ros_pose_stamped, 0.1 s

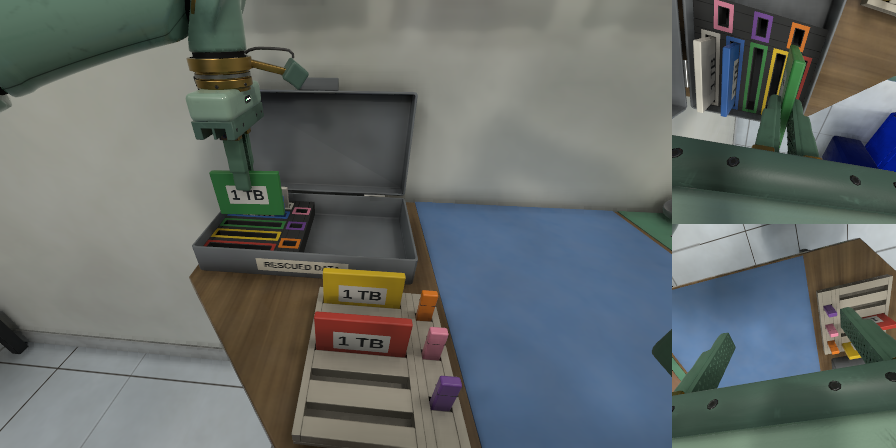R 377 -165 231, 0 0 -100, 0 100 0, 110. L 671 175 143, 0 -1 -100, -100 -2 0, 9. Base. Head 6 34. Camera 317 9 316, 82 8 -56, 10 -100 0
right_pose: {position: {x: 0.3775, y: -0.1653, z: 0.2308}, orientation: {x: 0.000, y: -1.000, z: 0.000, w: 0.001}}
right_gripper: {position: 0.1100}
left_pose: {position: {x: 0.6709, y: 0.1752, z: 0.1425}, orientation: {x: 0.714, y: -0.701, z: 0.002, w: 0.004}}
left_gripper: {position: 0.0087}
base: {forward: 0.0000, left: 0.0000, turn_left: 0.000}
head: {pan: 0.099, tilt: 0.599}

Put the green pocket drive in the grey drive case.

right_pose: {position: {x: 0.3772, y: -0.1653, z: 0.2309}, orientation: {x: 0.000, y: -1.000, z: 0.000, w: 0.001}}
left_pose: {position: {x: 0.6941, y: 0.1892, z: 0.1325}, orientation: {x: 0.713, y: -0.701, z: 0.003, w: 0.001}}
left_gripper: {position: 0.0000}
base: {forward: 0.0001, left: 0.0002, turn_left: 0.000}
head: {pan: 0.102, tilt: 0.599}
